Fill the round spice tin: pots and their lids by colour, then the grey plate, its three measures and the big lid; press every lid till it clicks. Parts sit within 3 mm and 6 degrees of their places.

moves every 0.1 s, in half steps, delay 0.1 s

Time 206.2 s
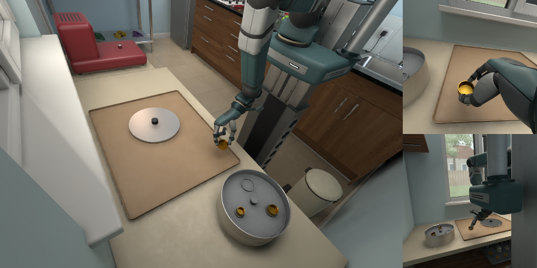C545 R543640374511585448402500479021t516522624i515573625m506543566e541517387

R542462401500472500500t500512498m500501498
R542462401500474500500
R544462400500476500500
R544466400500476500500
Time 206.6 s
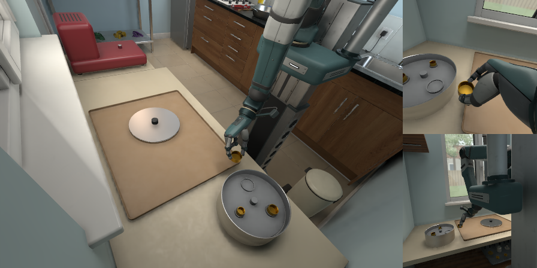C545 R552633354521585451408500461022t515522624i515573625m506544563e556504380

R543474405500478500500
R535498423500484500500
R524520444499490498500
R513522472
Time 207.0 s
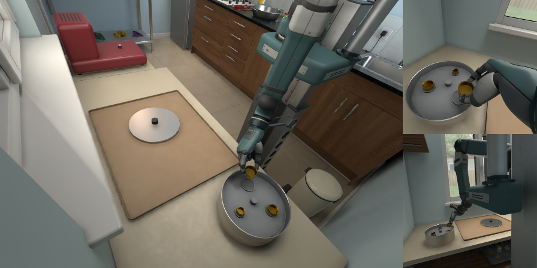C545 R559630336527585455414500449022t515522624i515573625m506544563e567498376

R505508490498498501500
hold
hold
R500522500497502499500
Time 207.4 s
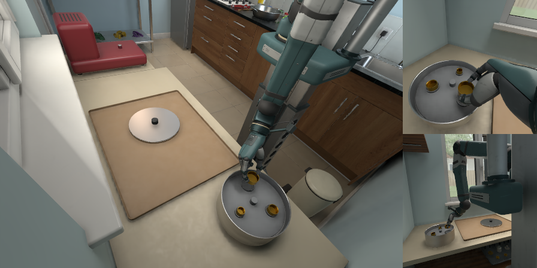C545 R561632334528585455415500447022t515522624i515573625m506544563e568501374

R498544501497504497500
R499546503
R498536501
R501524502
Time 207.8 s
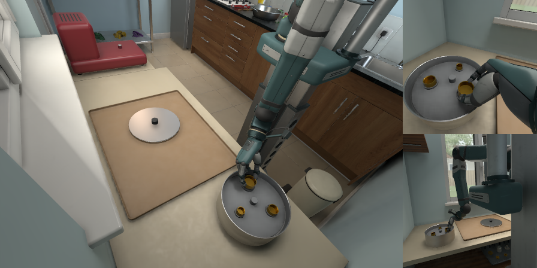C545 R560638334528584453414500449022t515522624i515573625m506544563e567508372

R500516500
R500510500
R498504501
hold
